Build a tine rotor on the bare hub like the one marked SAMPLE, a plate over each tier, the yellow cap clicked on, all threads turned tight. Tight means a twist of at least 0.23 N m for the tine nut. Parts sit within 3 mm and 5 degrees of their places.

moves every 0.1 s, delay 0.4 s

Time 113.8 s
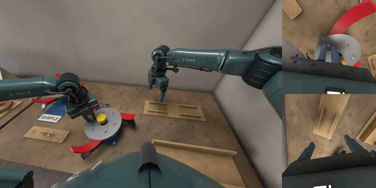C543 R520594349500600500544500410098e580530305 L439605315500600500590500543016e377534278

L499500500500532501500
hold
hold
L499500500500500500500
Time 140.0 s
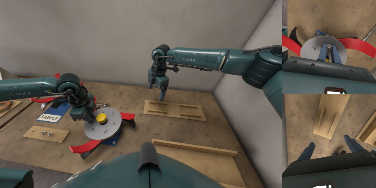C543 R520593349500600500544500410098e580530305 L440606315500600500518500598016e377535278

L499500500500556501500
L499500500500554501500
L499500500500545501500
L499500500500535501500e501497501
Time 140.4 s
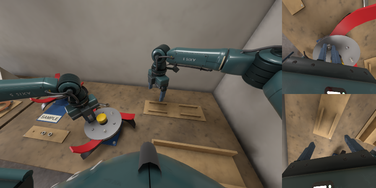C543 R520594349500600500544500410098e580530305 L440606315500600500585500553016e377535278

L499500500500526501500
L499500500500518501500
L499500500500511501500
hold
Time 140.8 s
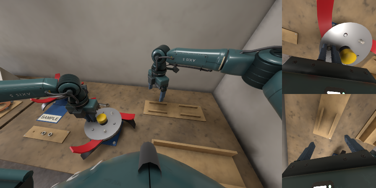C543 R520594349500600500544500410098e580530305 L440606315500600501599500487016e377535278

hold
L499500500500501500510
hold
hold
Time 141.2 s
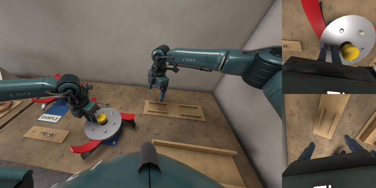C543 R520594349500600500544500410098e580530305 L439606315500600501596500471016e377535278

hold
L501499500
L501494500
L499489500500499500500
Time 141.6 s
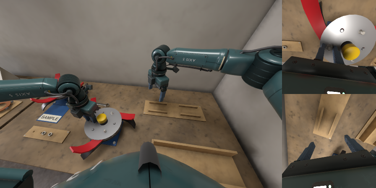C543 R520594349500600500544500410098e580530305 L439606315500600500596500470026e377535278

L494484499500495500500
L487483498499490500500
L473488498500480500500
L459497497500470500500
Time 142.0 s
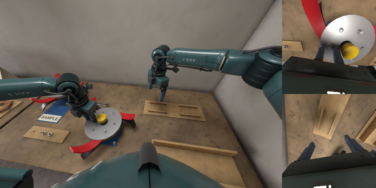C543 R520594349500600500544500410098e580530305 L439604315500600501596500471026e376534277

L449506495500463500500
L442513494500459500500
L441520494500457500500
L441526494500456501500
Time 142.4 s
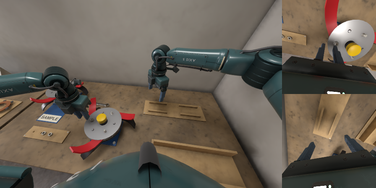C543 R520594349500600500544500410098e580530305 L428599314500600500600500499026e371535267

L441529494500457501500
L441530494500458500500
L445527495500460500500
L453522496500465501500e501504487
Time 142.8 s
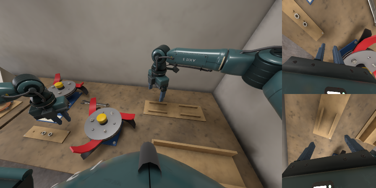C543 R520594349500600500544500410098e580530306 L403607311500600500581500559026e366540248

L467515497501476501500e501505492
L479508499501485501500
L490504499500493501500
hold
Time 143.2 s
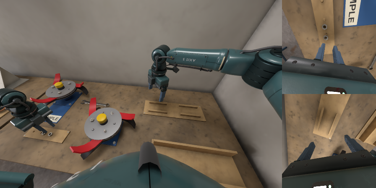C543 R520594349500600500544500410098e580530305 L380619309500600499533500594026e366542239

L501500500500500500500
hold
L501500500
L506503499
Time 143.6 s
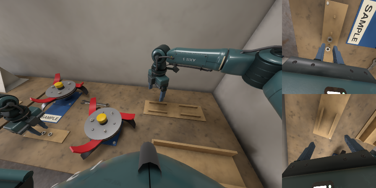C543 R520594349500600500544500410098e580530305 L374621308500600500519500598026e366542238

L512506498
L515508498
L515508498
L509510498
L503512499
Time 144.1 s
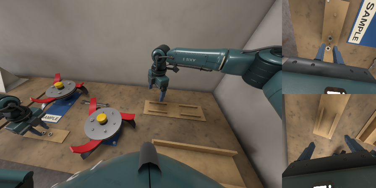C543 R520594349500600500544500410098e580530305 L377622308500600500519500598026e366542239

L500510500
L500507500
hold
L500501500
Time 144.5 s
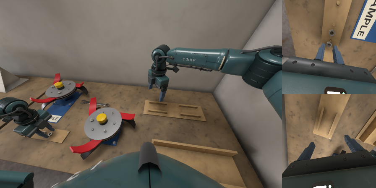C543 R520594349500600500544500410098e580530305 L381627307500600500519500598026e366542241

hold
hold
L500500500500500500484
hold
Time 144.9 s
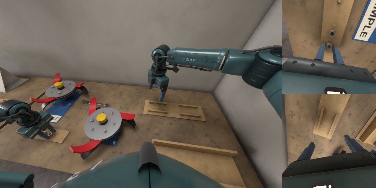C543 R520594349500600500544500410098e580530305 L381629307500600500519500598026e366542242

hold
hold
L501496500
L502490500500498500493
L509479500500492500500
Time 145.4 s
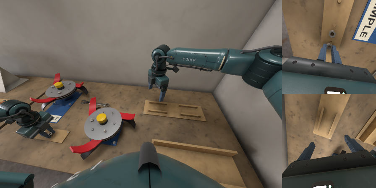C543 R520594349500600500544500410098e580530305 L381629307500600500519500598016e366542242

L520465498500484500500
L533456497500474500500
L545452496500465499500
L551458495500459499500
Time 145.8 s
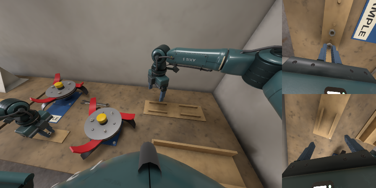C543 R520594349500600500544500410098e580530305 L383624307500600500514500599016e366542240

L554467495500457500500
L554479495500457500500
L554491495500456499500
Re499500500 L553498495500457499500e507489540
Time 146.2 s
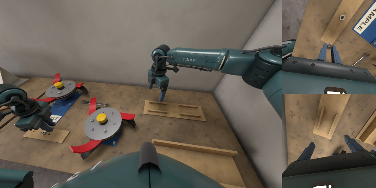C543 R520594349500600500544500410098e580530306 L400605305500600500466500594016e366541240

L553500495500457499500e511486545
L552500496501457500500e516485549
L552501495500457499500
L551500495500458499500
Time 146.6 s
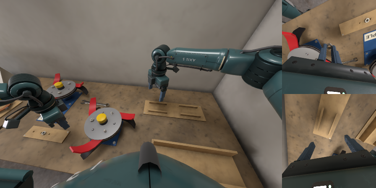C543 R520594349500600500544500410098e580530305 L424599303500600500416500555016e367538255

L549500495500460499500
L543500496501466499500
L529500497500476499500
L516500498500486499500
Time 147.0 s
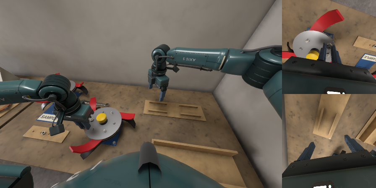C543 R520593349500600500544500410098e580530305 L446599301500600500400500496016e376532277

L507500499500493500500
L503500500500497500500
hold
hold
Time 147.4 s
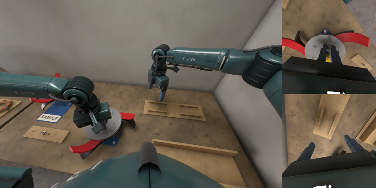C543 R520593349500600500544500410098e580530305 L459599300500600500409500459016e386530290

hold
L499501501
L499503502
L498504503
L498504503
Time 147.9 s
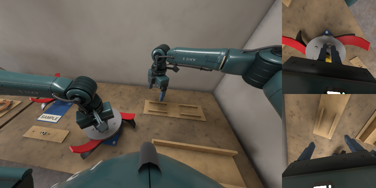C543 R520593349500600500544500410098e580530305 L460599300500600500410500457016e387530291

L498504503
L498504503
L499504502
L500505501
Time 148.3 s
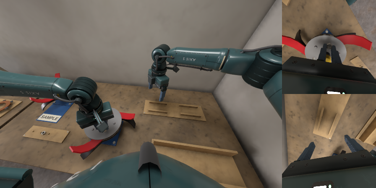C543 R520593349500600500544500410098e580530305 L459600301500600500410500457016e387531291

L500505500
L500505500e501499501
L500505500
L500505500
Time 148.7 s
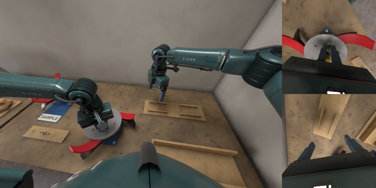C543 R520593349500600500544500410098e580530305 L459602302500600500410500457016e387532291

L500504500
L500500500
hold
hold
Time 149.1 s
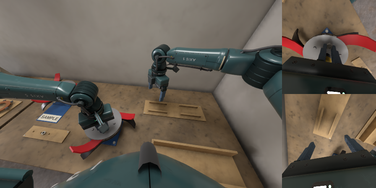C543 R520593349500600500544500410098e580530306 L459604302500600500410500457016e387532291

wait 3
L501500500500523500500
L502500500500546501500
L502500500500554501500e503497503
L502500499499555501500
